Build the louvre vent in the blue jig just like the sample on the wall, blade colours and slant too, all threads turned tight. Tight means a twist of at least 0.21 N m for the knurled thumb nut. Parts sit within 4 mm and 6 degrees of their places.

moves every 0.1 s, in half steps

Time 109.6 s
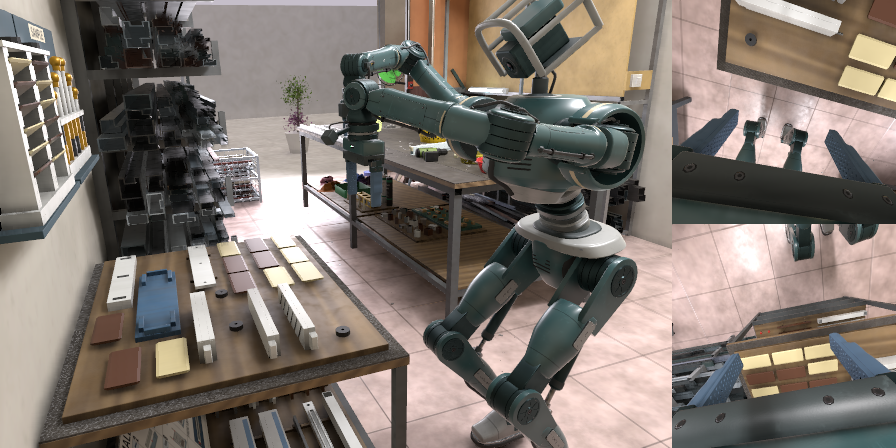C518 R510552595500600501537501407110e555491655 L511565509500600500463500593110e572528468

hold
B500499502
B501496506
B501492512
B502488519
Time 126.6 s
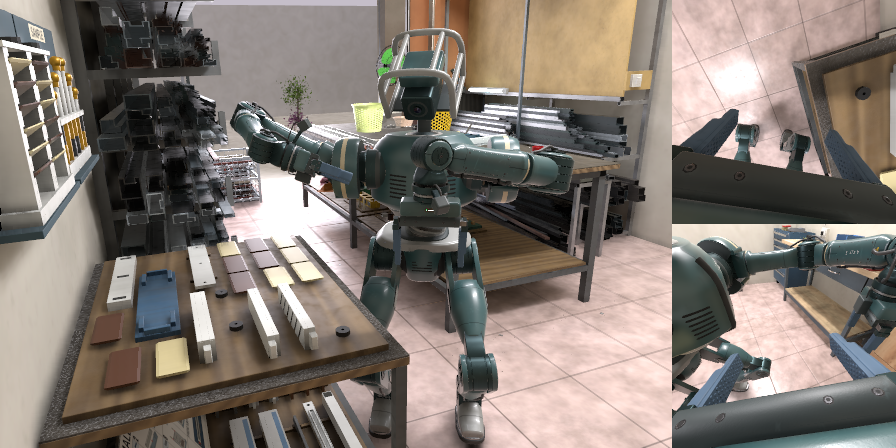C518 R505561535593536491501474404110e433530611 L541591477500600500402500520110e608554505

B498517500
B497523500
B495528500
B495533500
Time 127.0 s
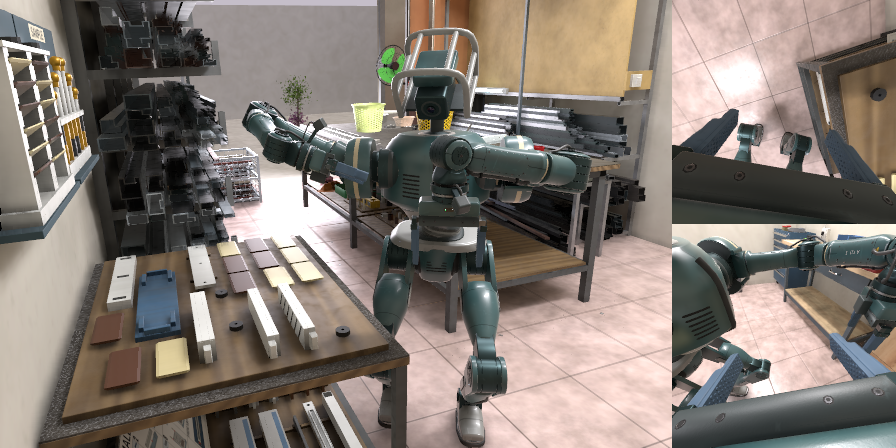C518 R515561534593536491501474404110e442530611 L552591476500600500402500520110e617554505

B495535500
B495536501
B495535501
B495533500
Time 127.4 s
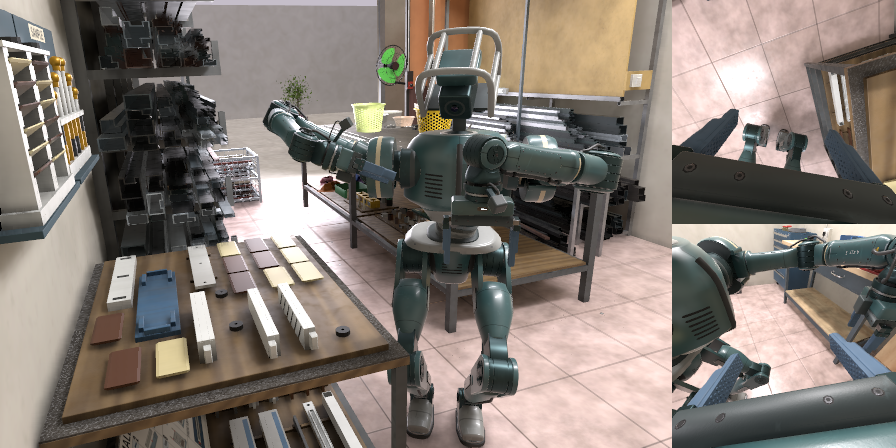C518 R530561533593537491502474404110e457530610 L567591475500600500402500520110e632554504

B496529500
B496525500
B497519500
B498512500
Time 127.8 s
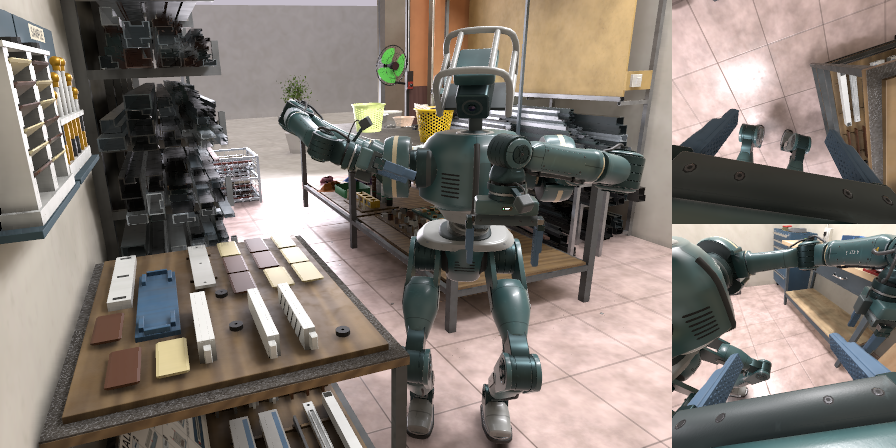C518 R540561533593537491502474404110e468530609 L577591475500600500402500520110e643554503

hold
hold
hold
hold
hold
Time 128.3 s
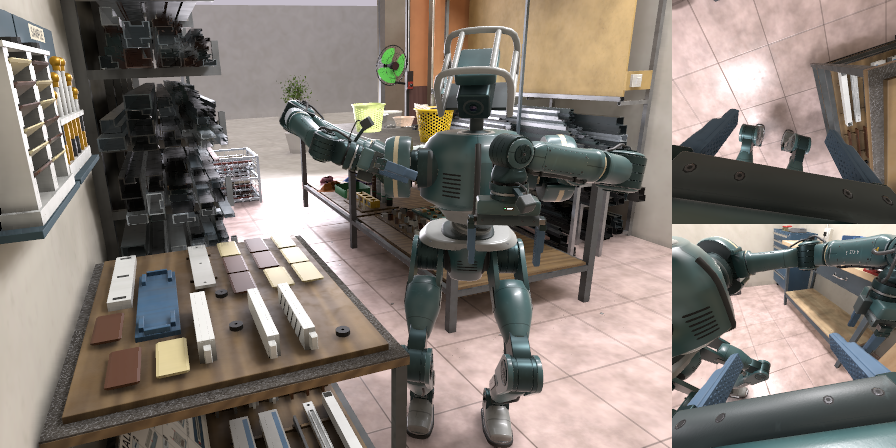C518 R540561533593537491502474404110e469530609 L577591475500600500402500520110e644554503

R498500500
R490498499502502498500
R475494498503506495500
R457490498507510491500
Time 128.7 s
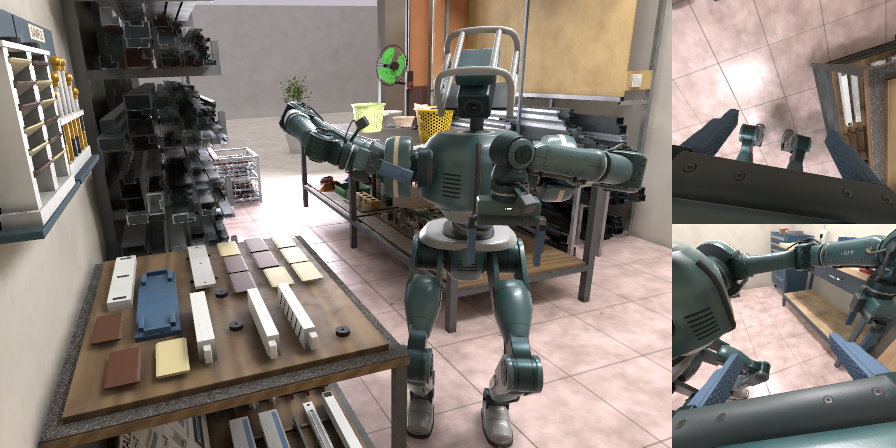C518 R537560533593535489498475403110e468531610 L577591475500600500402500520110e644554503

R441488499510512486500e481548525
R429492500513512482500e476566526
R421498502519510479500e475576522
R422508503523508476500e478582513
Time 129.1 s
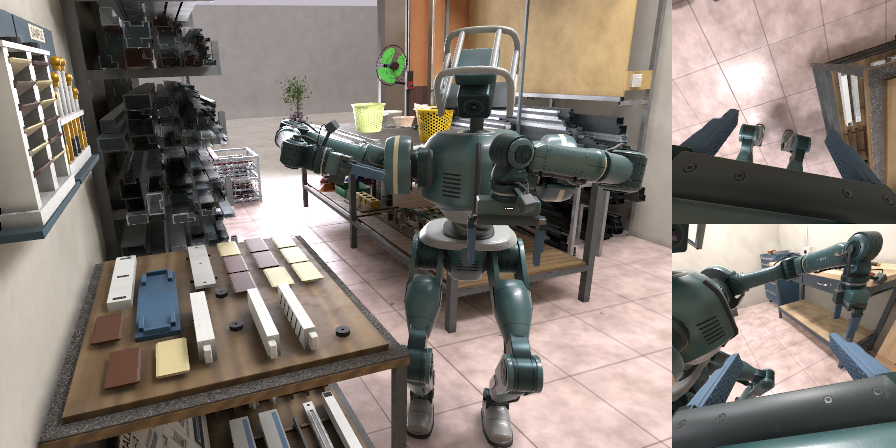C518 R522559533596523485488487402110e464543616 L577591475500600500402500520110e644553503

R426520505526504474500e479594505
R436530503530498473500e481600493
R452540501533492477500e484594474
R467548495536486481500e488592459
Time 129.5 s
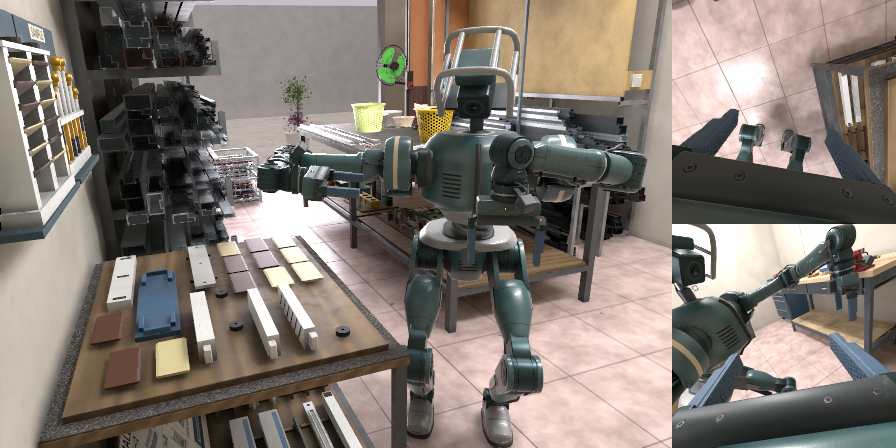C518 R510566533599509490489511401110e460562614 L577591475500600500402500520110e644554503

R482550490534480485500e492580449
R496546488533478489500e499568439
R506540487529476494500e502550443
R510536486526478496500e504538447
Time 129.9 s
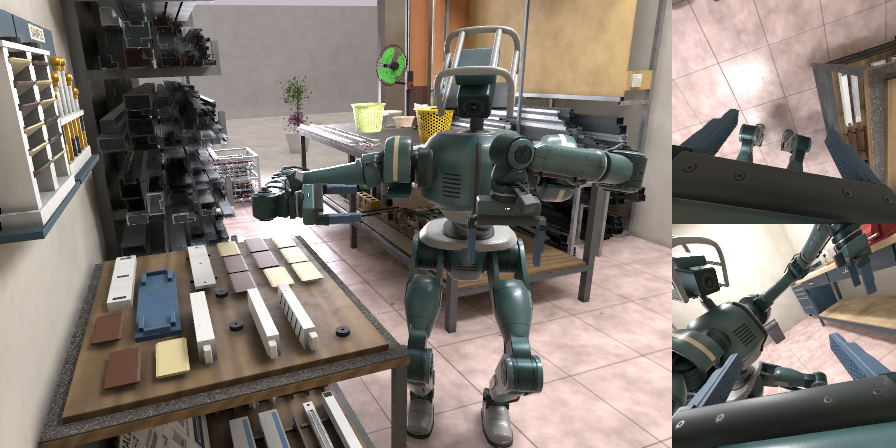C518 R510575531600502508506534406110e460577603 L577591475500600500402500520110e644553503

R512528488520482501500e505528453
R511520490514486502500e505518467
R505512495508492501500
hold
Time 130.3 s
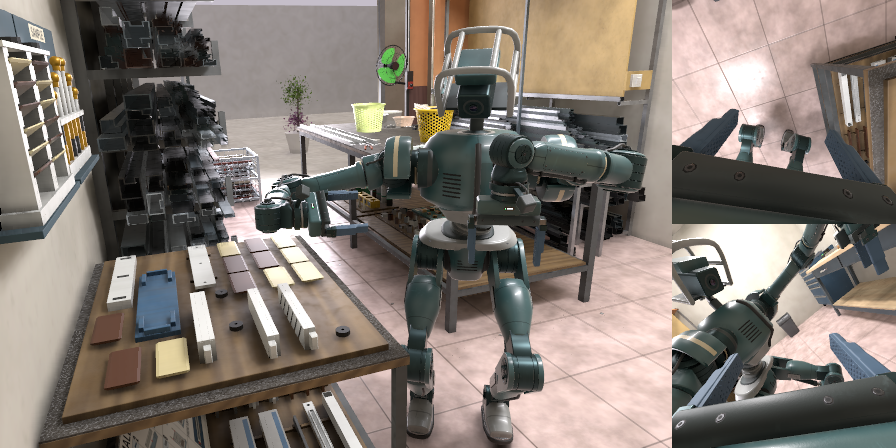C518 R512579529599501516514543411110e461581595 L577591475500600500402500520110e644553503

hold
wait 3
B500496500
B501490500
B502483500
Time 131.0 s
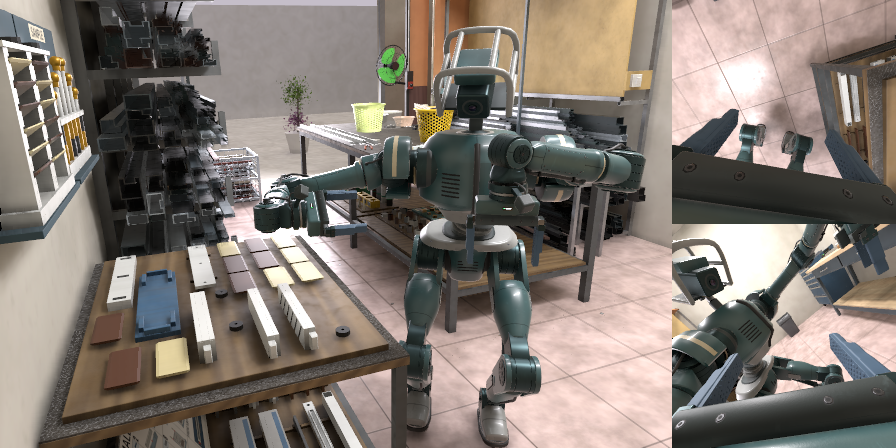C518 R510579529599501516514543411110e459581595 L576591475500600500402500520110e643554504

B503478500
R500500500 B504473500
B505468500
B505465500
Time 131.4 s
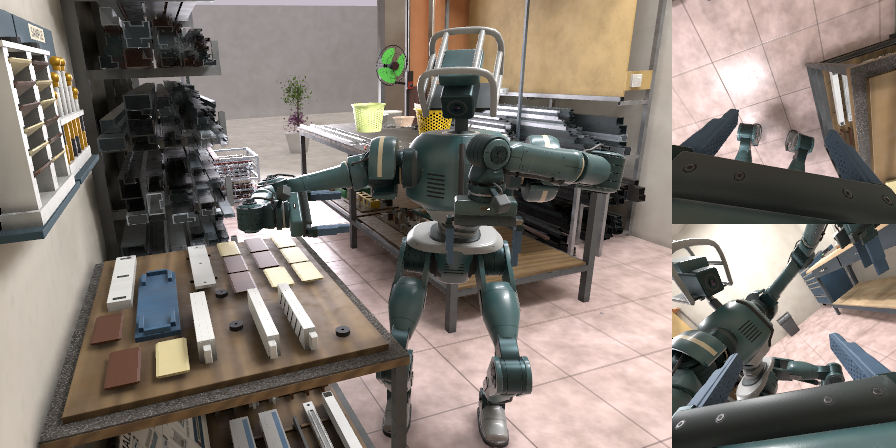C518 R499579530599501516514543411110e448581596 L565591476500600500402500520110e632554504

B505464500
B505464500
B504465500
B504468500
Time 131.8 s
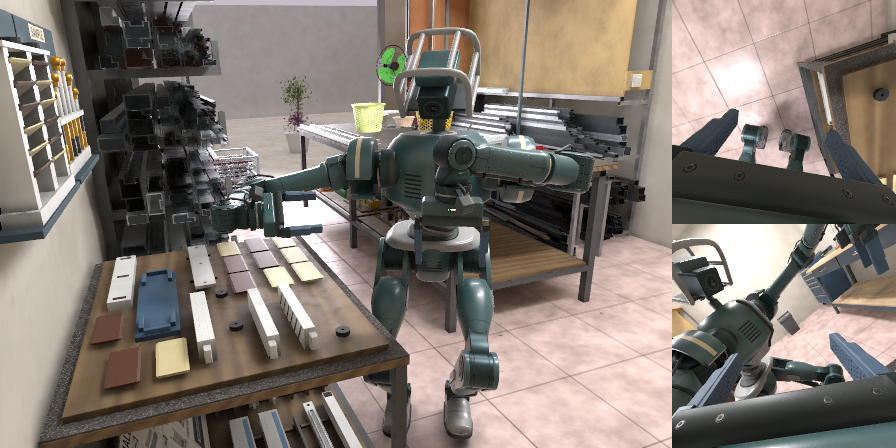C518 R484579531599501516514543411110e433581597 L549591477500600500402500520110e617554505

B504473500
B503478500
B502484500
B501490500
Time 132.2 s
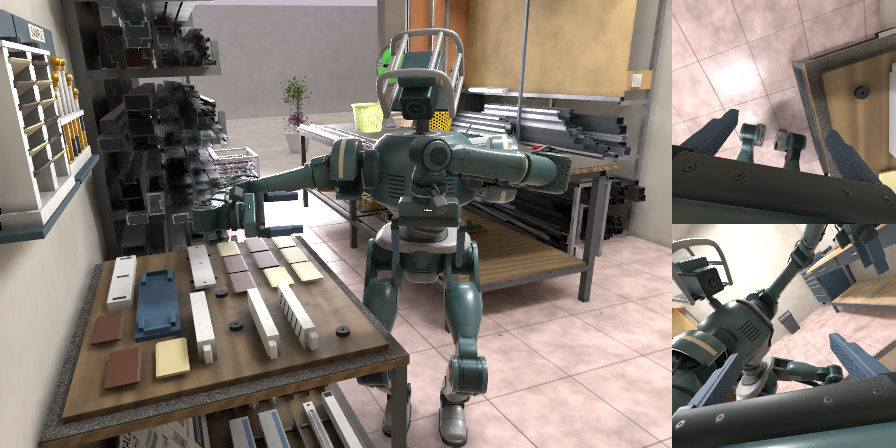C518 R474579532599501516514543411110e423581598 L540591477500600500402500520110e607553506

hold
hold
hold
hold
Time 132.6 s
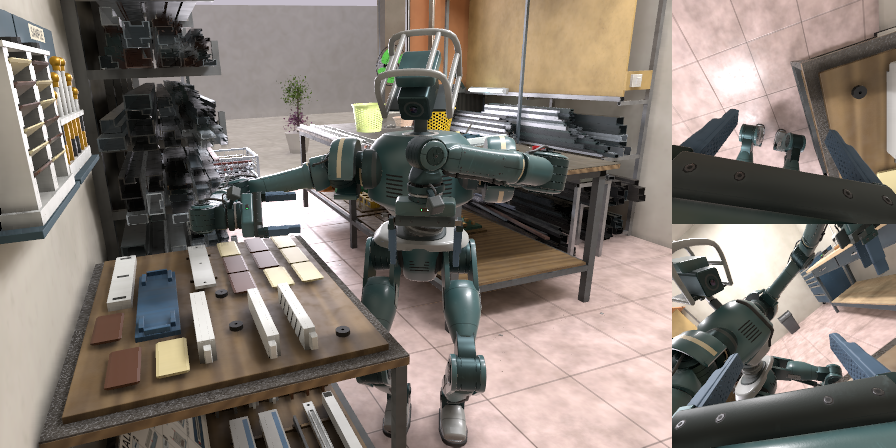C518 R473579532599501516514543411110e422581598 L539591477500600500402500520110e606553506

hold
R492506497509504507467
R483512496520508513500
R467522493534516525500
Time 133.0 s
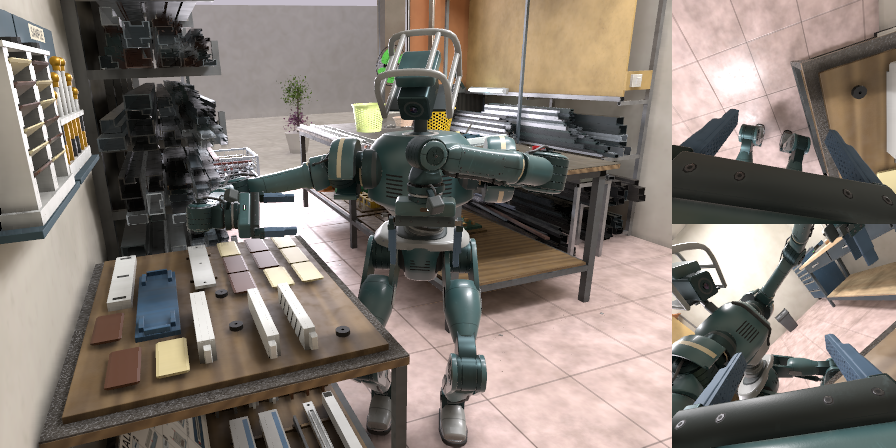C518 R471581531599506513508552415095e422580598 L539591477500600500402500520110e606553506

R454532489547522533500
R443536486556528536500
R437538487560534536500
R434538490562538533500
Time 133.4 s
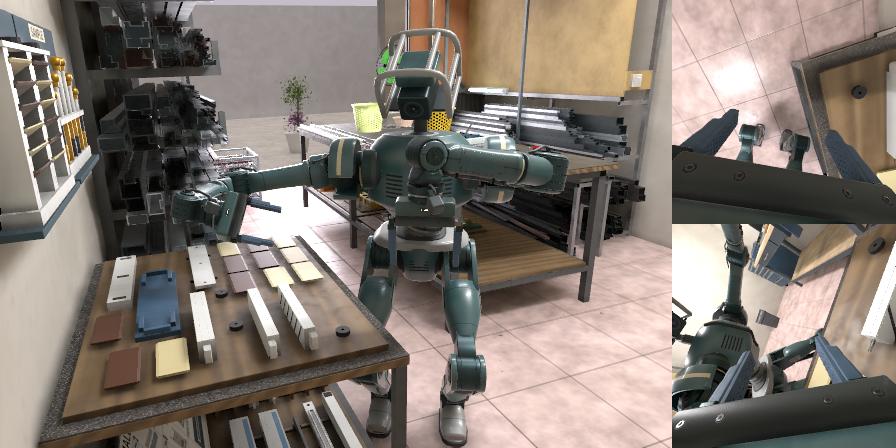C518 R459588528595530499475579444077e421576602 L539591477500600500402500520110e606554506

R430536490559540532500
R428536490559544530500
R424534493558546526500
R422532495556550524500
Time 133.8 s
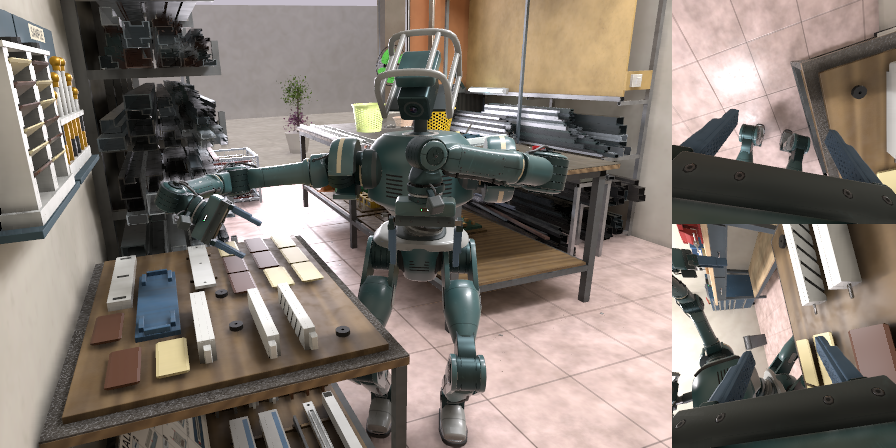C518 R443595527585551487448585492077e421573604 L539591477500600500402500520110e606554506

R421530498554552522500
R417530500552554521500
R415528502551556519500
R416526504549560517500
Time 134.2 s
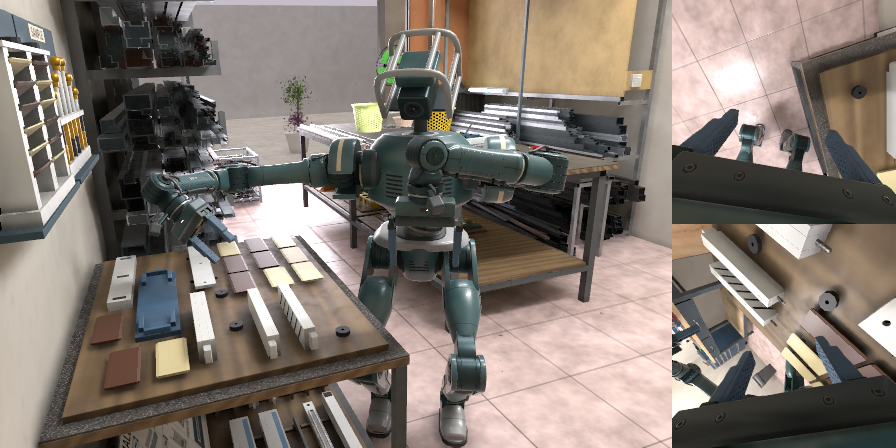C518 R426601527569569479443570544077e421571605 L539591477500600500402500520110e606554506

R416524508547562515500
R413524513544564514500
R413522515542564514500
R414518517540566512500
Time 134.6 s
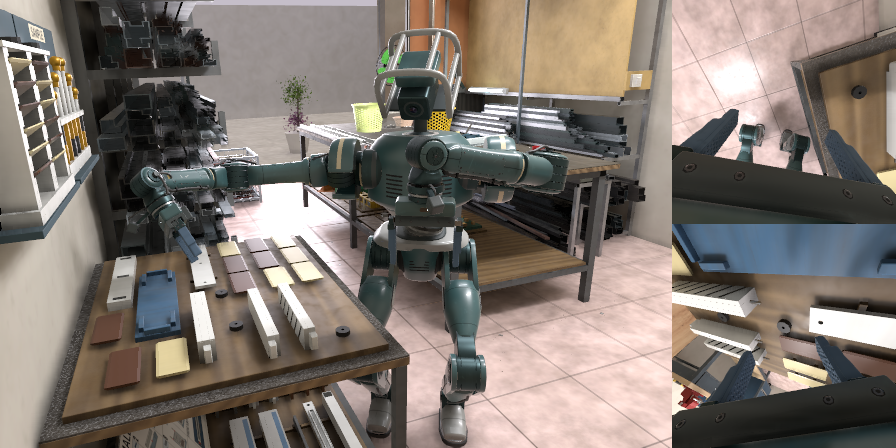C518 R408606529550583476467544583077e421571605 L539591477500600500402500520110e606554506

R414516519536568513500
R414516523534570513500
R415514527532570511500
R418512530530572512500
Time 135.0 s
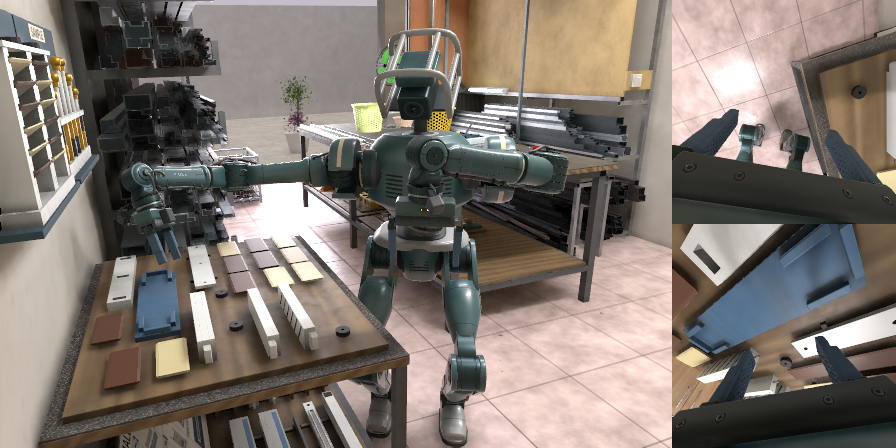C518 R390609534530593477511521597077e421570604 L539591477500600500402500520110e606553506

R418510532528572512500
R418508536526572512500
R421508538524574513500
R423506540520576513500
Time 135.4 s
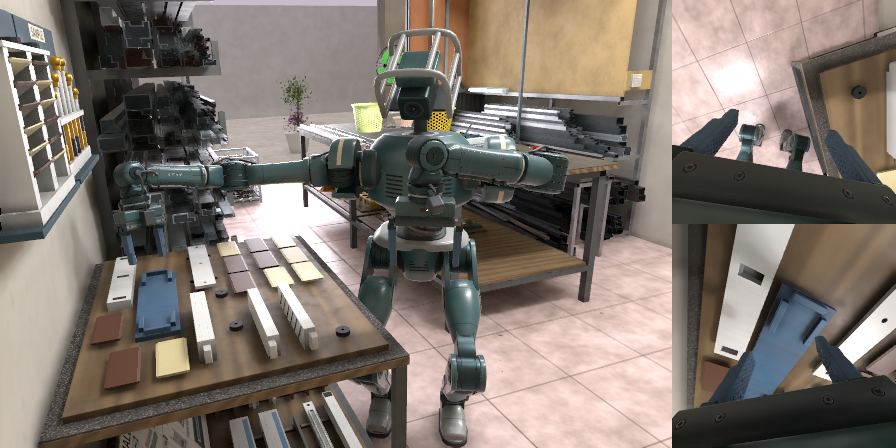C518 R373610542510598484558508581077e421570603 L539591477500600500402500520110e606553506

R425504541518574513500
R430502545516572514500
R436502544514568514500
R453500535510554513500
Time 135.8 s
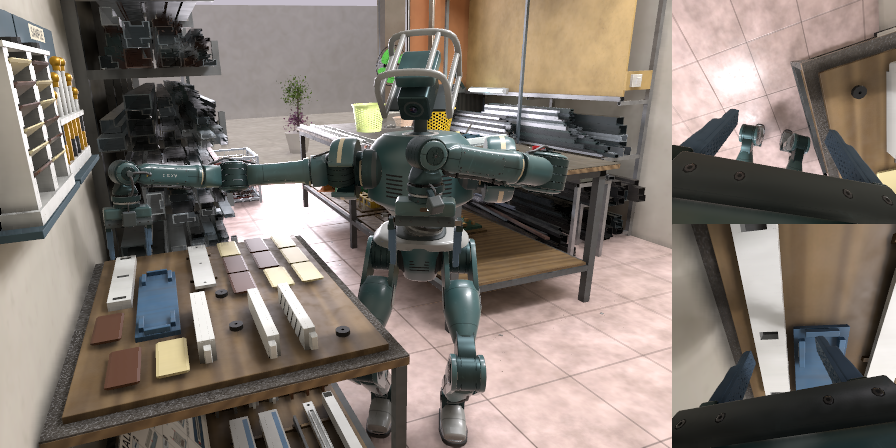C518 R359611551494600493590509543077e421569600 L539591477500600500402500520110e606553506

R469500523507536509500
R483500511
R494500503
R500500498500500500500
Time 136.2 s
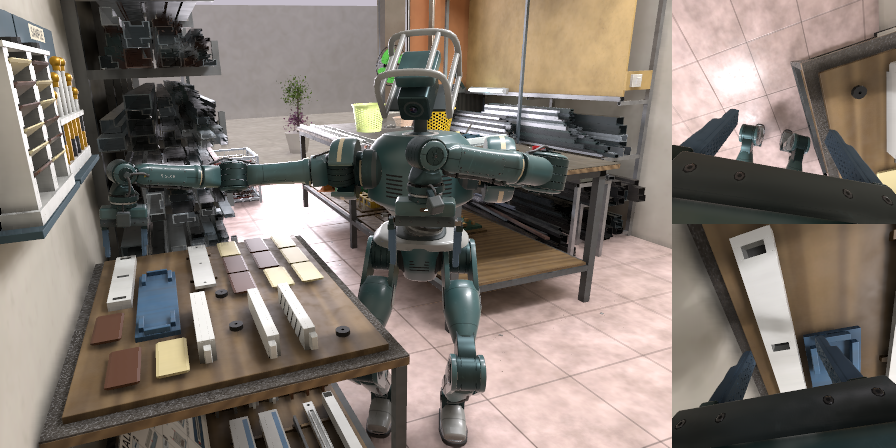C518 R356610553490599496594510534077e421569599 L539591477500600500402500520110e606553506

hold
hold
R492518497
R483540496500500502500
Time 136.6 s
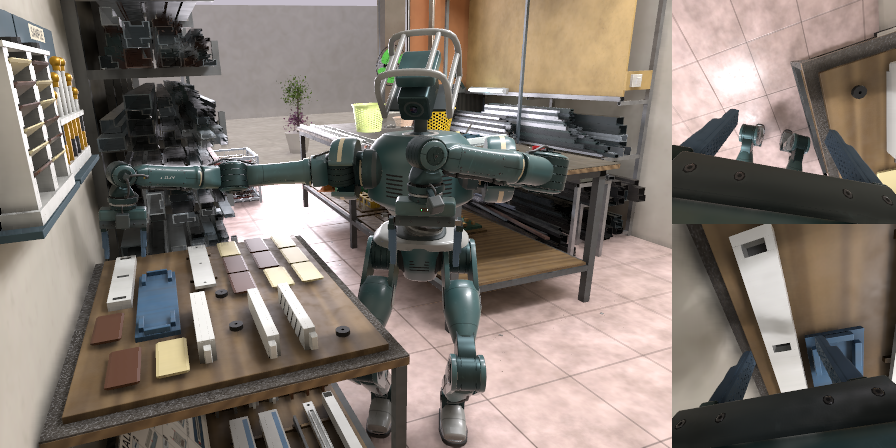C518 R355613553490599496594510533077e421569598 L539591477500600500402500520110e606553506

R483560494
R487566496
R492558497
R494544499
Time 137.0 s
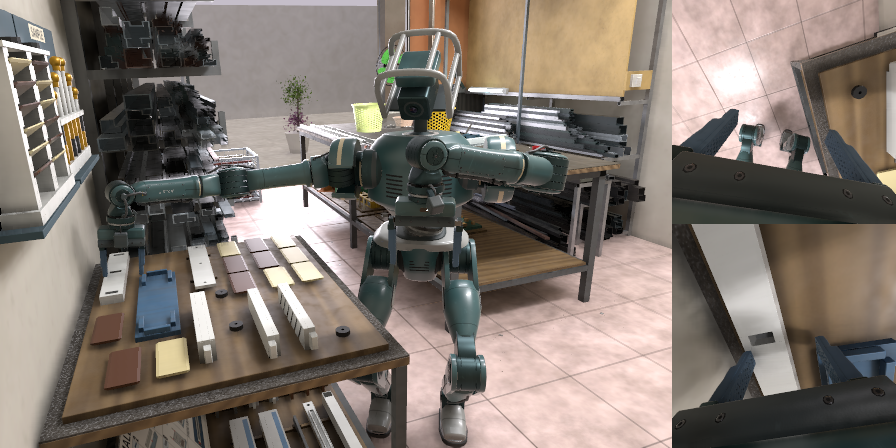C518 R352624552489599496594512533077e422573594 L539590477500600500402500520110e606553506

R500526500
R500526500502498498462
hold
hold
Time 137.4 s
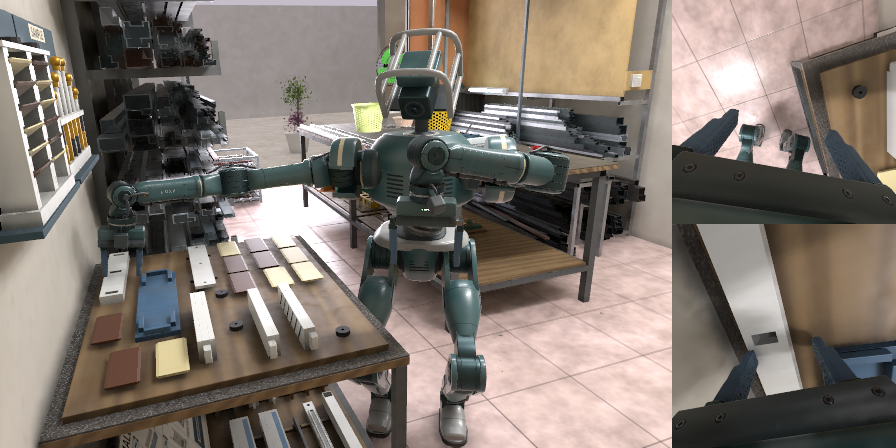C518 R351624552486599495593515534065e422573595 L539591477500600500402500520110e606554506

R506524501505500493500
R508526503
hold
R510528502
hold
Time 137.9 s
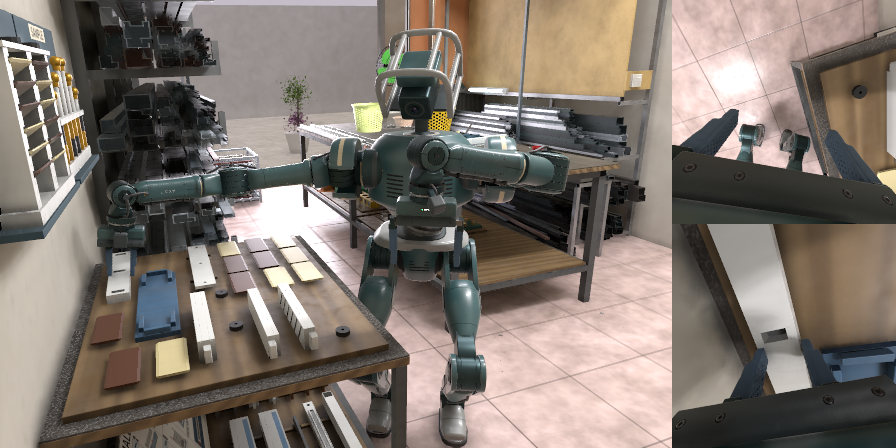C518 R351624552485599495593516533044e422573595 L539591477500600500402500520110e606554506

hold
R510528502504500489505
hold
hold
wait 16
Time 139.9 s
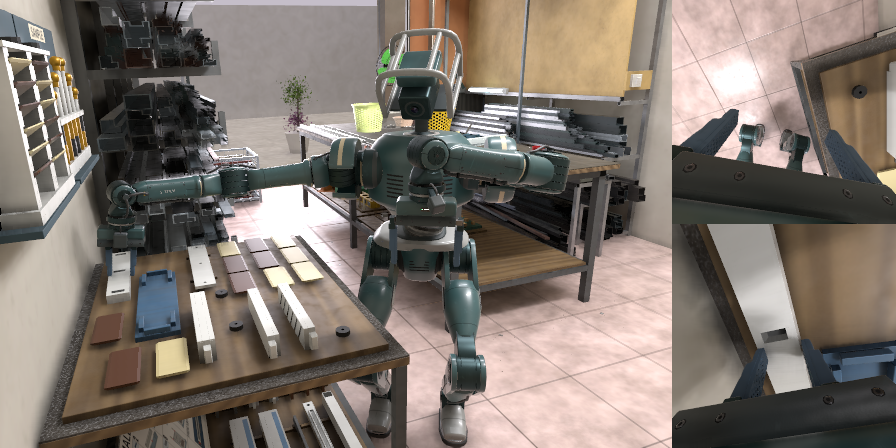C518 R351624552485599495593516533044e422573595 L539590478500600500402500520110e606554506

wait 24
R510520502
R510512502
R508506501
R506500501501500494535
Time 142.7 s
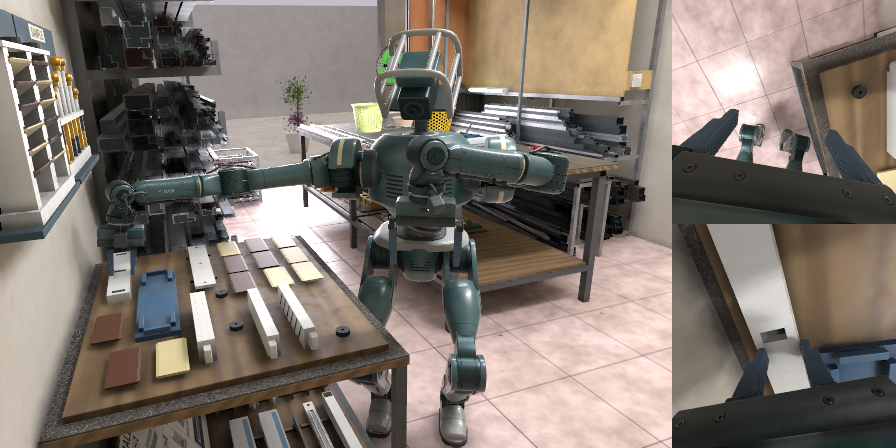C518 R352623552487599497593513534040e422573594 L539591477500600500402500520110e606554506

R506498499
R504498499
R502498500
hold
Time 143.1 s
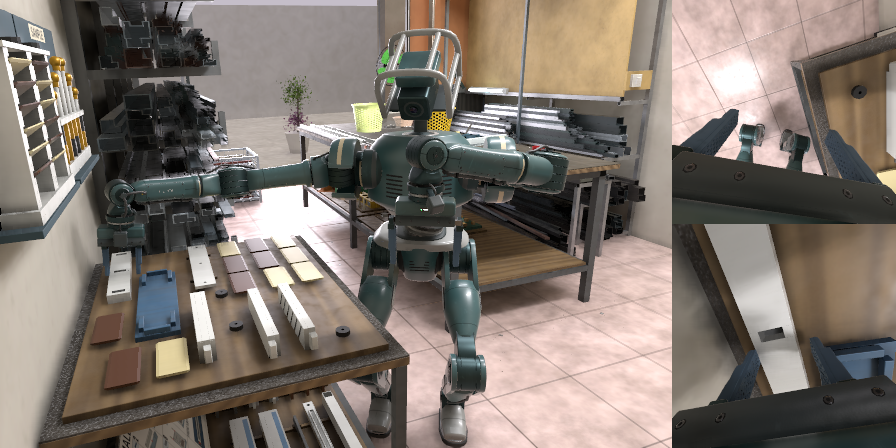C518 R352623552489599497593511534069e422572593 L539590477500600500402500520110e606553506

hold
hold
R500500500
R500496500
R502478502
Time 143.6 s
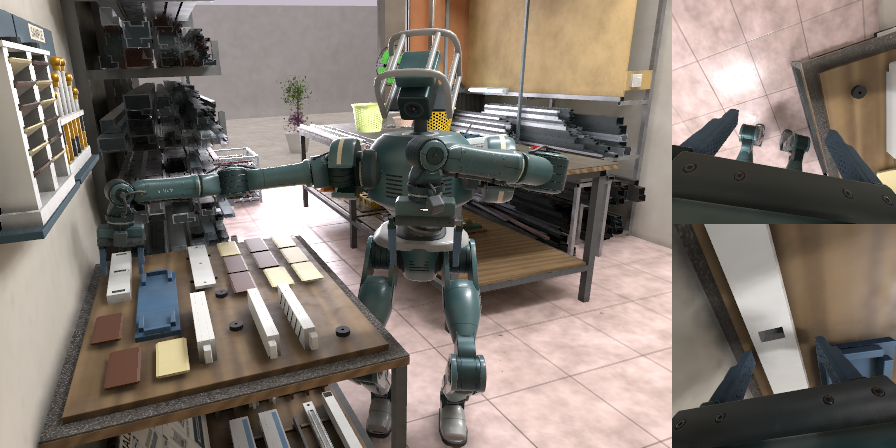C518 R352623552489599497593511534076e422572593 L539590477500600500402500520110e606553506

R503456510500498502500
R505434536497498507500
R503428558496496511500
R482456553496496511500
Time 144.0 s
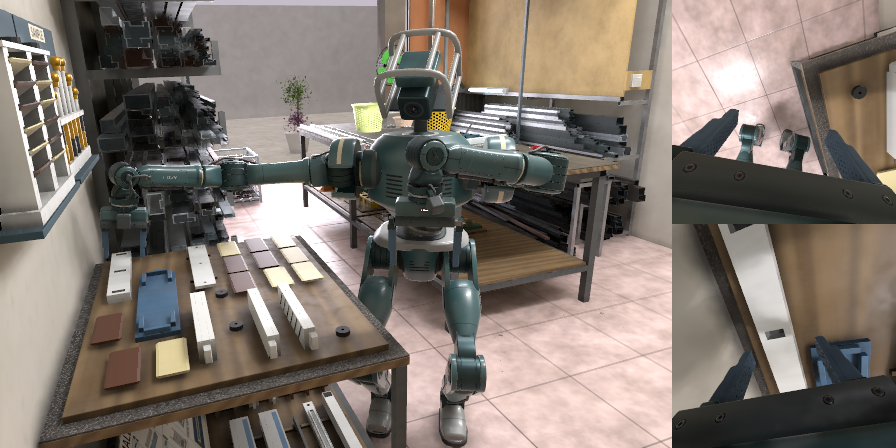C518 R353611558485599495592516535076e421569605 L539591477500600500402500520110e606553506

R464496528497496508500
R469514507499498504500
hold
R498500500
